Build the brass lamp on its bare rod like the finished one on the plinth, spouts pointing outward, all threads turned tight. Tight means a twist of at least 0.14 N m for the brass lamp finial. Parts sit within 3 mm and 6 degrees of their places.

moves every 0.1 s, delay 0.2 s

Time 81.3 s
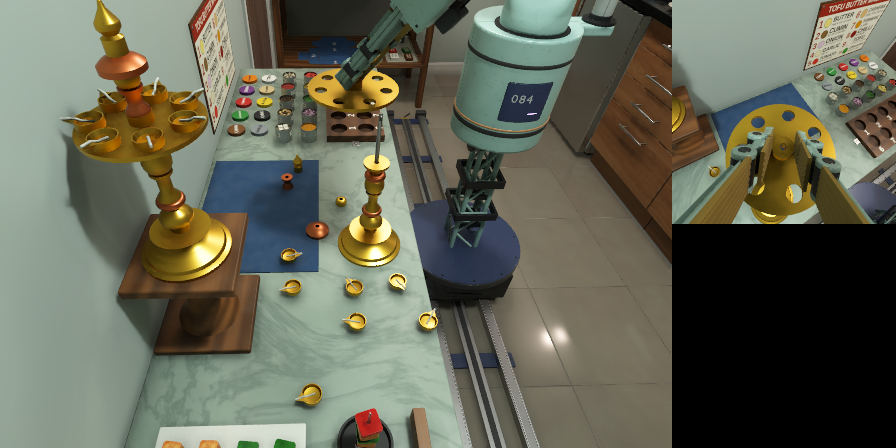C545 R510583426450579535557500582031e588426464

R517507489
R507504495
hold
hold
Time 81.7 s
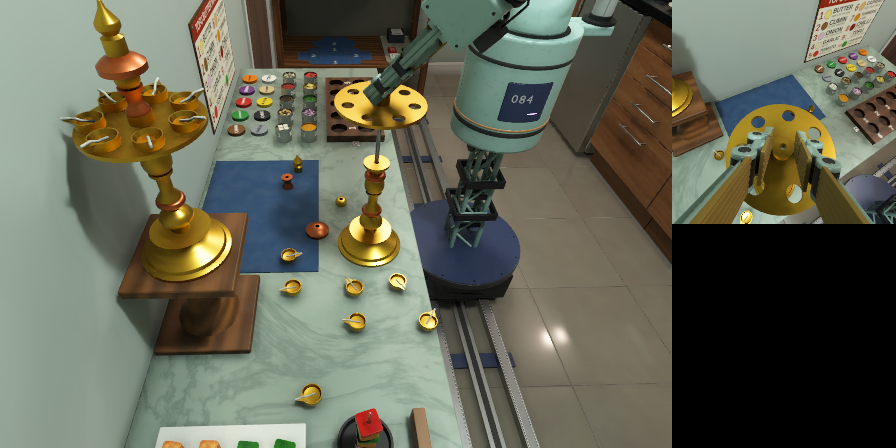C545 R520587419450579536557500582031e594429457

hold
R501501501501498500500
R501504501
R501506500
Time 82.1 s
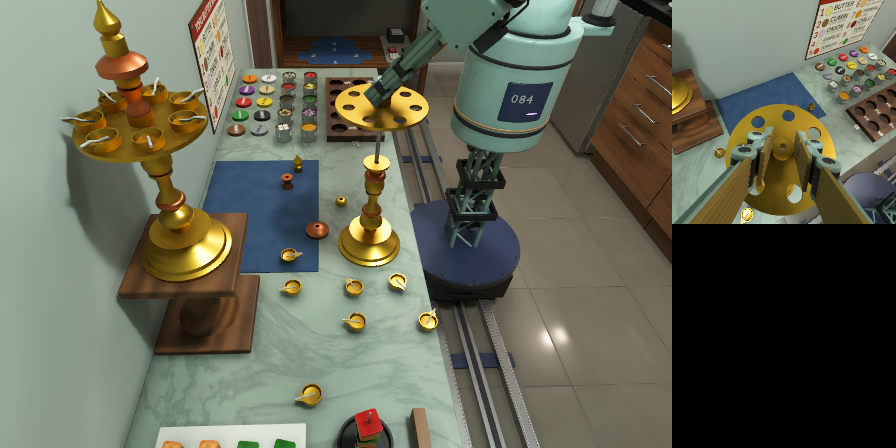C545 R521587419450579535557499582031e594429458

R501506500
R501506500
R501508500500499500500
R501516499
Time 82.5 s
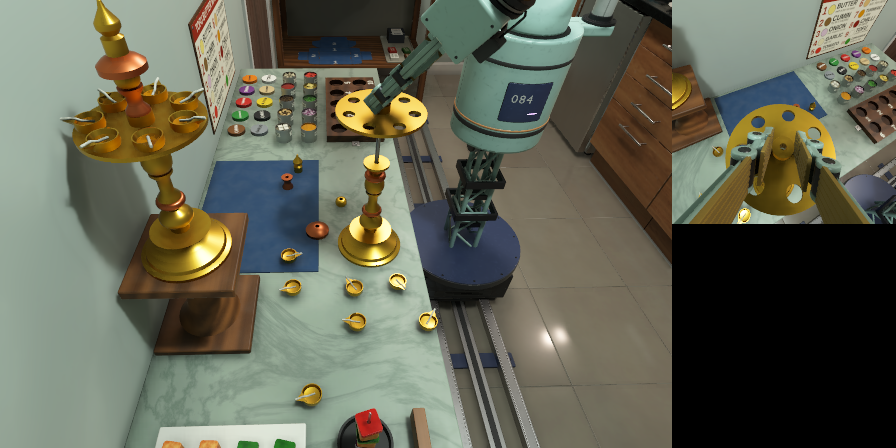C545 R521590419450579535556499583031e593430456

R501525499
R500535499
R501541500
R501536500
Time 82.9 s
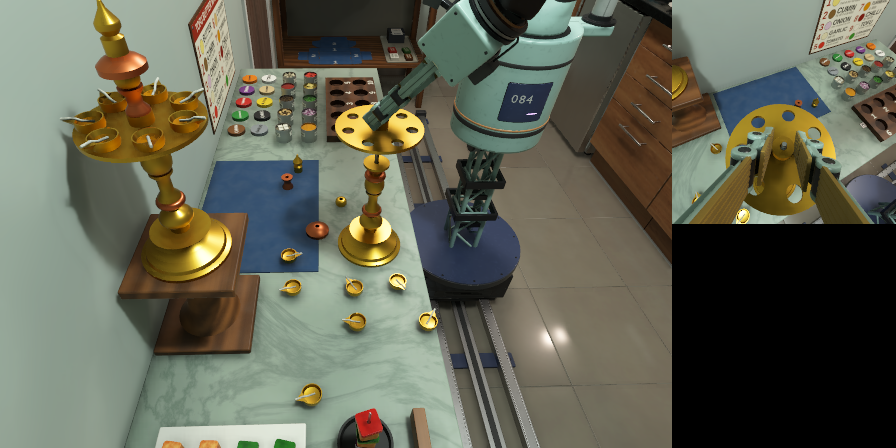C545 R521600419449579535555499583031e591434451

R501526500
R501514500
R500509501499500499517
R501503501
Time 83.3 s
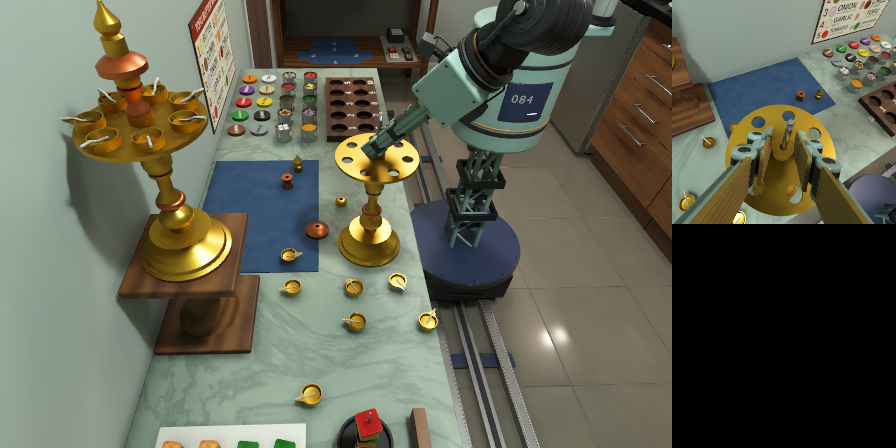C545 R520616419449579535555499583031e586445440

R501500500
hold
hold
hold
